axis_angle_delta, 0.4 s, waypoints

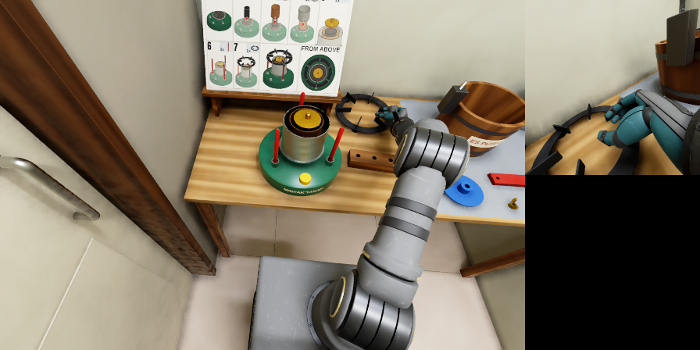R 698 -183 784, 70 50 -50, 58 -81 0, 24, tips 13 21 104, 18 57 106, 4 58 105. Base. Head 6 56. Camera 10 165 1365, 55 6 -83, 10 -99 0

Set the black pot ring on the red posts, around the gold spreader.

position: 0.0 0.0 -2.8; gripper: 2.0; thumb: 0.0 0.3 0.0; index: 0.0 -0.4 0.0; middle: 0.0 -0.3 0.0
base: 0.0 0.0 0.0
head: 0.1 0.0
